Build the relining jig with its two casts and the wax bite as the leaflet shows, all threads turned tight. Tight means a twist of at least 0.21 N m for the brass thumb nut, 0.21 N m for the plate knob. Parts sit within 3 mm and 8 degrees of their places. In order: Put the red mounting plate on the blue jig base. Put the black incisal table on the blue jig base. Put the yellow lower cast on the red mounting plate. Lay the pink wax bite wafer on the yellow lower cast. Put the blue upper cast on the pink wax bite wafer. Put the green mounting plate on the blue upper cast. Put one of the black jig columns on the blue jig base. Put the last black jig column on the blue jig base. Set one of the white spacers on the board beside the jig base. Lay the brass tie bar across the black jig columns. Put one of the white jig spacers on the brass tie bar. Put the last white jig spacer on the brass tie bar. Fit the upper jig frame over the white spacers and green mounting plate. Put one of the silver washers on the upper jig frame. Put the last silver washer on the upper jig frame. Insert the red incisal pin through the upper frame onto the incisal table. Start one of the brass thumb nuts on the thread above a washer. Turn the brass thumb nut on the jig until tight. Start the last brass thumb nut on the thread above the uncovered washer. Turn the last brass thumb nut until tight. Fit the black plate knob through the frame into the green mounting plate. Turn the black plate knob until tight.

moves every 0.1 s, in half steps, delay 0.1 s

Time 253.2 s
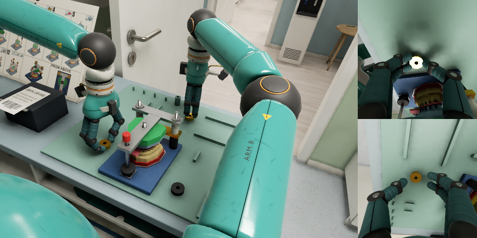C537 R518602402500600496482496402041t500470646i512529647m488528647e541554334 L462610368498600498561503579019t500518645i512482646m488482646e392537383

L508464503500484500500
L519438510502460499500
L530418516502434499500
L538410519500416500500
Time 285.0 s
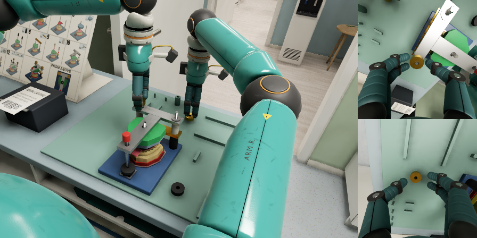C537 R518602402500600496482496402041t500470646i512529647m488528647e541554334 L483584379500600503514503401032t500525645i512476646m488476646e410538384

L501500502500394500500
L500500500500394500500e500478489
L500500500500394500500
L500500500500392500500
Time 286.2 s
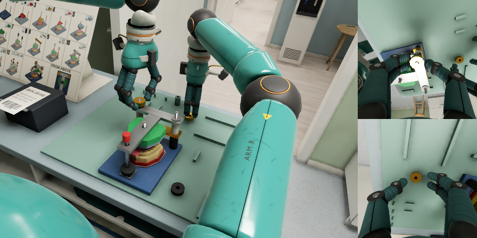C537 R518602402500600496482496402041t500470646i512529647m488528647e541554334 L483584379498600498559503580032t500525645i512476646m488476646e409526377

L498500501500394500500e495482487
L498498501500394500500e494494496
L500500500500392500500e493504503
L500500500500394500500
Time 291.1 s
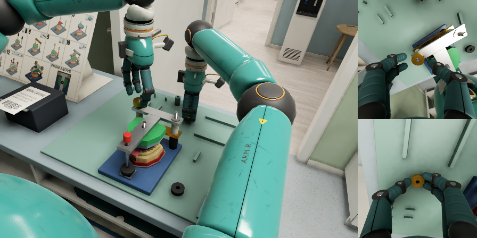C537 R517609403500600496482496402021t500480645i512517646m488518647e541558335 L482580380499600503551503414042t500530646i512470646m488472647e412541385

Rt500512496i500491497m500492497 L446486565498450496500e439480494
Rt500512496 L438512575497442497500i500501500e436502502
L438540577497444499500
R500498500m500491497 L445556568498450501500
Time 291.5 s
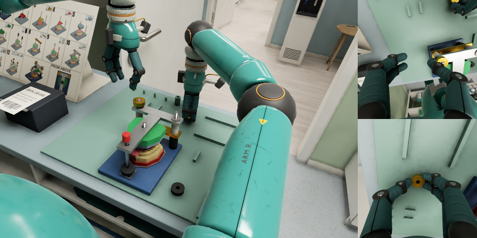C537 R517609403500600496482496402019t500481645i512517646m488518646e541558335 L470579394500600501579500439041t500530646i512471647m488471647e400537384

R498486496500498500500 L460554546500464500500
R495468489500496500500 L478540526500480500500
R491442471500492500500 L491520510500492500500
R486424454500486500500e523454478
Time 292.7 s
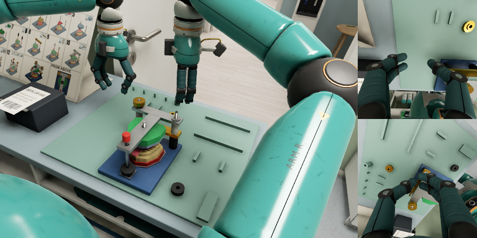C537 R508578375501600496511496401003t500490645i512509646m488511646e552540322 L463589402500600500591500458041t500530646i512471646m488471647e391543386

R501500502500500500500t500502500i500498500m500499500
R500490500t500489500i500512500m500509500
R500472500t500480500i500521500m500518500e490472491
R497468510t500481500i500520500m500517500e481468495
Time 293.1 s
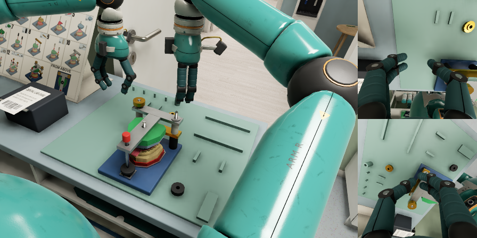C537 R508576375501600496511496401010t500486645i512512647m488514646e552540322 L463589402500600500591500458041t500530646i512471646m488471647e392543386

R496474523500502500500e473480507
R495504545500504500500e465502525
R493538568500506500500e456522541
R492566577500506500500e454536547
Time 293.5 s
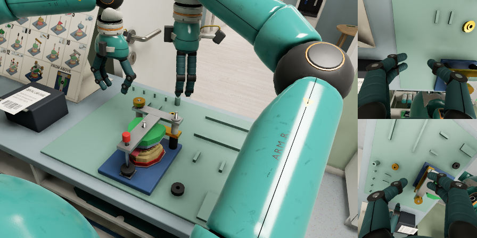C537 R507574382501600496509496400040t500471645i512528647m488528646e546536323 L463589402500600500591500458041t500530646i512471646m488471647e392544386

R491582573500506500500e457544543
R491590564
R492592555502504499500
R496582543
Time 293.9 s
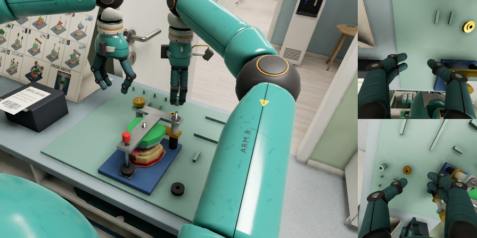C537 R505591397501600495505495400041t500470645i512529647m488528646e537545333 L463589403500600500591500458041t500530646i512471646m488471647e392543386

R498560527500502500500
R499536513500502500500
hold
hold
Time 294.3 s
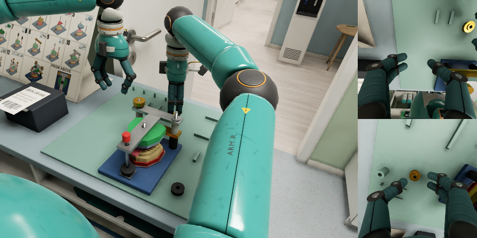C537 R504603403501600495503495400041t500470645i512529647m488528646e533553337 L463589403500600500591500458041t500530646i512471646m488471647e392543386

hold
hold
R498516505t500505500i500495500m500495500
R497534508
R499538507t500505500i500495500
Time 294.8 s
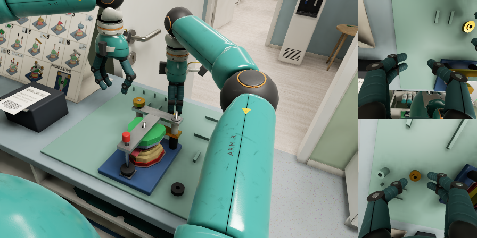C537 R504603403501600496503496400039t500471645i512528647m488527646e533554337 L463589402500600500591500458041t500530646i512471646m488471647e392543386

R500528504t500505500i500495500m500496500e499508503
R499518503t500505500i500495500m500496500
R498510501t500505500i500495500m500496500
Rt500505500i500495500m500496500
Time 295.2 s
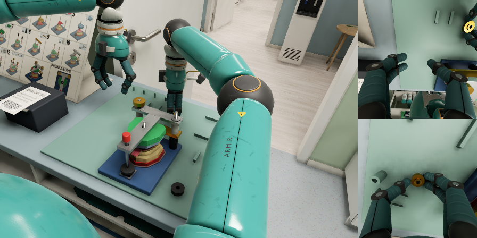C537 R504610404501600496503496400026t500478645i512521647m488522646e532557338 L463589403500600500591500458041t500530646i512471646m488471647e391543386

Ri500495500m500499500
Rt500501500i500499500
R501506497t500507498i500495498m500495499
Rt500513495i500491496m500490497
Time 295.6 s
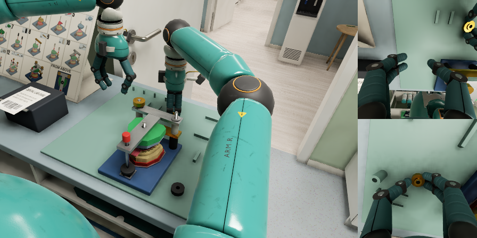C537 R504610404501600496503496400023t500480646i512518647m488520647e532557338 L463589402500600500591500458041t500530646i512471646m488471647e391543386

Rt500517493i500488495m500488496
hold
R501502497i500489496m500489496
R500486496
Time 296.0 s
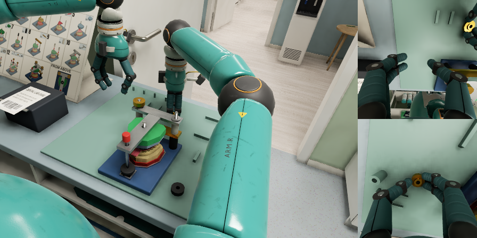C537 R504610404501600496503496400019t500481645i512517646m488518646e533557338 L463590403500600500591500458041t500530646i512471646m488471647e392543386

R499466492t500516494
R500438478500496500500
R501418461500494500500
R503412443500494500500i500488496m500489496e540444466
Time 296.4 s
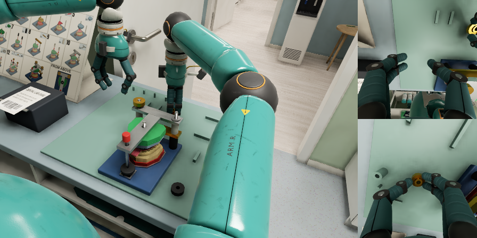C537 R504603402501600496504496400015t500484644i512516646m488517646e534553337 L463590403500600500591500458041t500530646i512471646m488471647e392543386

R503418432500492500500e546446460
R502426426500490500500e546454460
R503432421498490501500e545462458
R502444415498490501500e548466453
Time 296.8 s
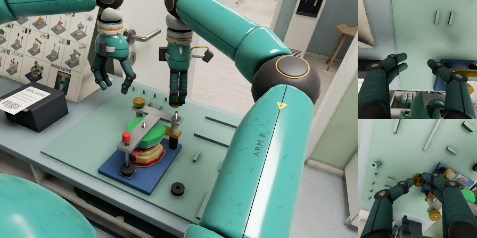C537 R505586388501600497510496401015t500485644i512516646m488518646e543542329 L463590402500600500591500458041t500530646i512471646m488471647e391543386

R503456412498490501500
R502476430498492501500
R502492452498494501500
R501502476498496501500
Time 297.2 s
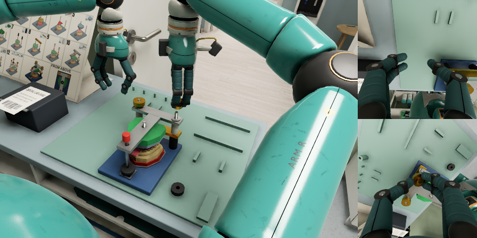C537 R505576371501600497517496402015t500485644i512516646m488518646e553537319 L463589402500600500591500458041t500530646i512471646m488471647e392543386

Rt500506498i500491497m500491497
R500500500
hold
Rt500507497i500492497m500492497
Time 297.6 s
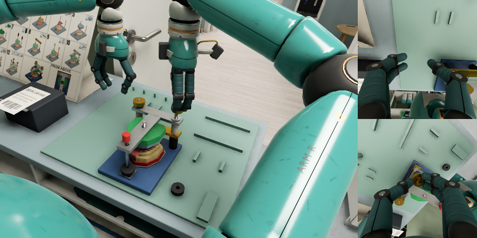C537 R505577367501600496519496402015t500484644i512516646m488517646e555537318 L463589403500600500591500458041t500530646i512471646m488471647e392543386

R497498503496500500500
R496498506490500497500
R496504506
R498512505495500498500
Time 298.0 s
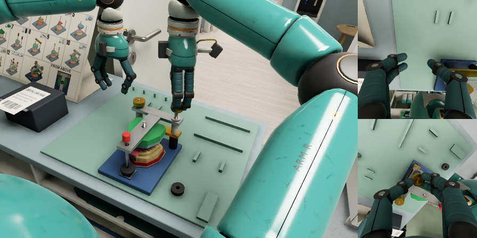C537 R505576368502600492519492402015t500484644i512516646m488517646e553537319 L463589402500600500591500458041t500530646i512471646m488471647e392543386

R501516502
R500518500
R500516500
R500516500501502502500t500508498i500491497m500491497
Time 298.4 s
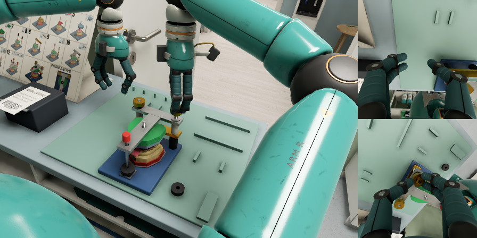C537 R505579368503599490519490402015t500484644i512516646m488517646e552538321 L463589402500600500591500458041t500530646i512471646m488471647e392543386

R500510500500512500500t500507498i500492497m500492497e503498497
R501506502500528500500t500508498i500491497m500491497e502494495
R503506501500560500500t500510496i500490496m500490496
R503506501502588499500t500512496i500489496m500489496e509488485
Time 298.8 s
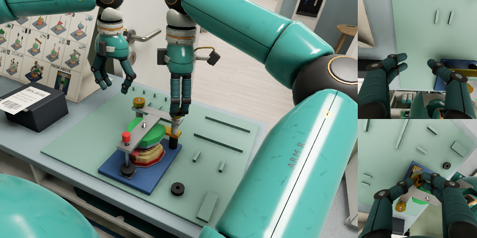C537 R505581368502599490509490401015t500484644i512516646m488517646e553538320 L463589402500600500591500458041t500530646i512471646m488471647e392543386

R504504500502602499500t500512495i500488495
R504504498502608499500t500513494e513482478
R504504498502608499500i500489496
R504504498502608499500e513480473
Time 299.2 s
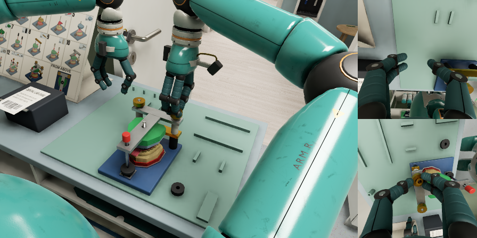C537 R505581368496600491443490418015t500484644i512515646m488517646e555535317 L463590402500600500591500458041t500530646i512471646m488471647e391543386

R503504497502608499500
R503504497502608499500e508476473
R503502497502608499500
R502502495502608499500e503474475
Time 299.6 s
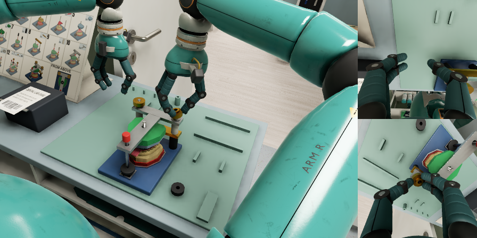C537 R506581368491600497402491483015t500484644i512515646m488517646e557531311 L463589402500600500591500458041t500530646i512471646m488471647e391543386

R500502496502608499500
R500502496501606497500e492470480
R498502496501606497500
R498502496501608497500e493484492
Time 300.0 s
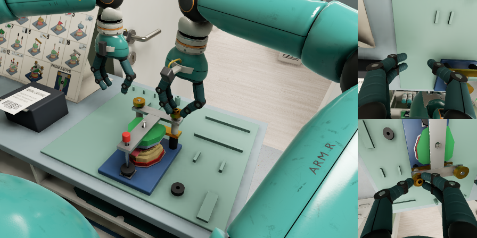C537 R506581367492600504419491557015t500484644i512516646m488517646e557526307 L463589402500600500591500458041t500530646i512471646m488471647e391543386

R499502498500608500500e496498502
R497502499500606500500e497504508
R497502499501606497500
R497502499501608497500e487496510
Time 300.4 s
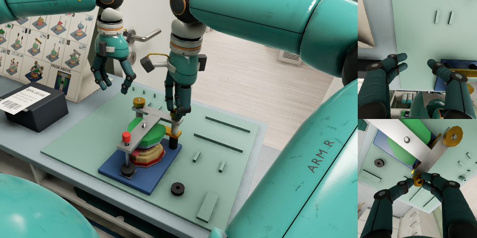C537 R505581366498600508483491598015t500484644i512516646m488518646e556524306 L463590402500600500591500458041t500530646i512471646m488471647e392543386

R496502500500606500500
R498502501500606500500e488506518
R496502502500606500500
R496502502500608500500e481498516
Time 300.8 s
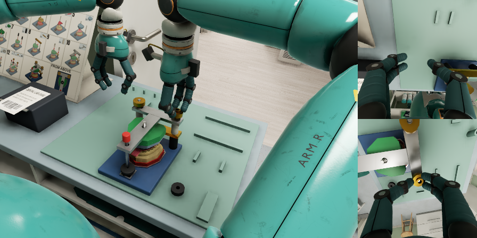C537 R504581367505600507558491581015t500484644i512516646m488517646e553523308 L463589402500600500591500458041t500530646i512471646m488471647e392543386

R499502503500608500500
R499502503500606500500
R499502503500606500500
R499502503500606500500
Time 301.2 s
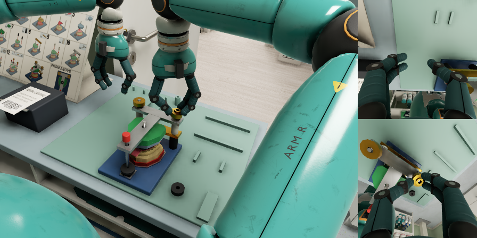C537 R504581367509600502598490516015t500484644i512516646m488517646e548522311 L463589403500600500591500458041t500530646i512471646m488471647e392543386

R501502502500596500500
R501502502500580500500
R500502500500548500500
hold
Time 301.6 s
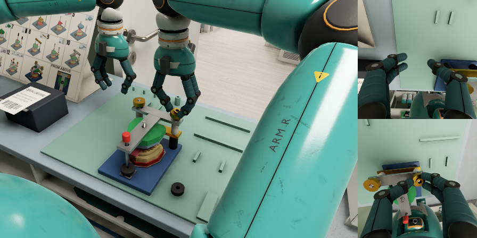C537 R504581368509599495586490450015t500484644i512516646m488517646e545520312 L463590403500600500591500458041t500530646i512471646m488471647e392543386

hold
R499502498501500502500
hold
hold
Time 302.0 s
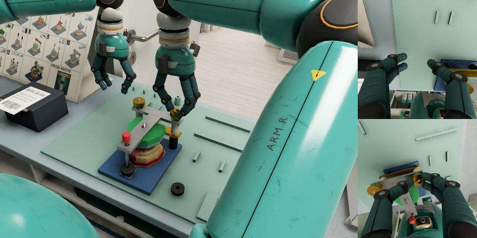C537 R504581368508599494581490442015t500484644i512516646m488517646e544519312 L463590403500600500591500458041t500530646i512471646m488471647e392543386

Rt500509497i500491497m500491497
Rt500503499i500497499m500497499
R499502498500496500500t500499500i500501500m500501500
R499502498500492500500t500498500i500502500m500502500
R499502498498484501500t500497500i500504500m500504500
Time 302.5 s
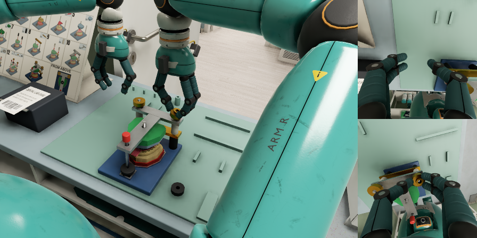C537 R504581368508600495581490443016t500483644i512516646m488517646e544519312 L463590403500600500591500458041t500530646i512471646m488471647e391543386

R499502498499472503500t500496500i500505500m500505500e504500498
R499502498499442503500t500494500i500508500m500505500
R498498496501412502500t500495501
R500500496499396503500i500503501
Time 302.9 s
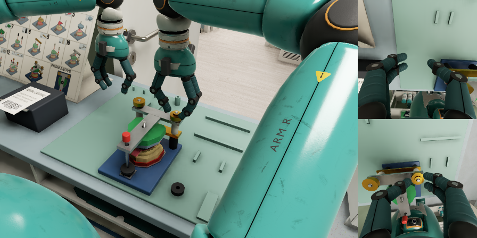C537 R504582368509600496593491464026t500478644i512521646m488522646e546520312 L463589403500600500591500458041t500530646i512471646m488471647e391543386

R500500496499396503500t500498501e526520496
R503500497497396503500
R503500497497396503500e524520497
R503500497497396503500
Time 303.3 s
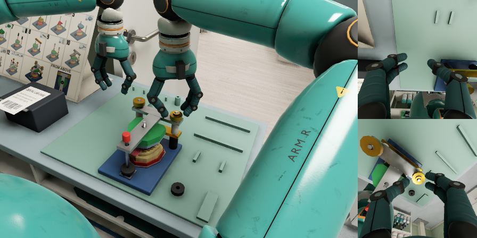C537 R504582367507600502592493539032t500475646i512524647m488524646e551525311 L463590402500600500591500458041t500530646i512471646m488471647e392544386

R502500499497394503500
R504502500496396502500
R504502500498396501500e514520503
R503502501498396501500
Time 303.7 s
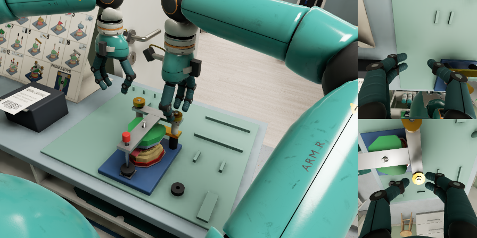C537 R505582366502600504539496592032t500475646i512524647m488524646e556531312 L463589403500600500591500458041t500530646i512471646m488471647e391543386

R501500502496396500500
R501500502496396500500
R501502502497396499500e503520512
R501502502497396499500
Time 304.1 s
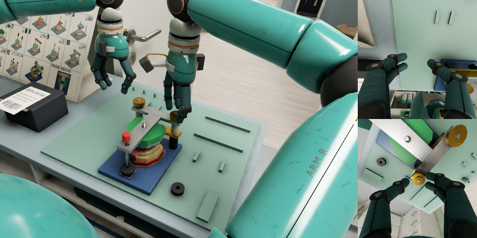C537 R505582367499600503464497593032t500475646i512524647m488524646e558536314 L463589402500600500591500458041t500530646i512471646m488471647e391543386

R501500502498396501500
R501500502498394501500e502520510
R501500502500394500500
R501500502500396500500
